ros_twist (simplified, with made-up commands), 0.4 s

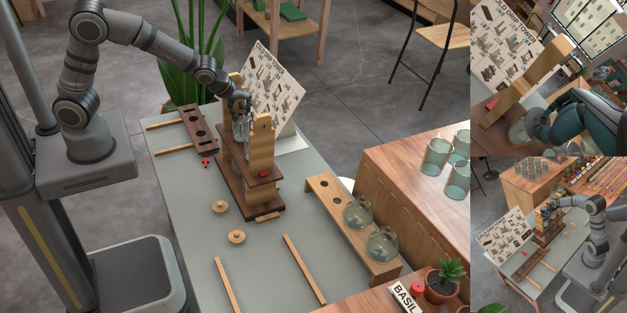R 524 -64 265, 0 0 -100, 100 1 0, 15, tips 13 20 104, 13 58 105, 6 37 53. Base. Camera 173 -1024 1011, 24 70 -67, 94 -34 -3

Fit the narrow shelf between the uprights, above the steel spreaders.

twist: {linear: {x: 0.001, y: -0.001, z: 0.005}, angular: {x: 0.00, y: 0.00, z: 0.00}}
gripper: {position: 0.019}
thumb: {thumb_x: 0.000, thumb_y: -0.003, thumb_z: 0.000}
index: {index_x: 0.000, index_y: 0.006, index_z: 0.000}
middle: {middle_x: 0.000, middle_y: -0.001, middle_z: 0.018}
cmd_vel: {linear: {x: 0.000, y: 0.000}, angular: {z: 0.000}}
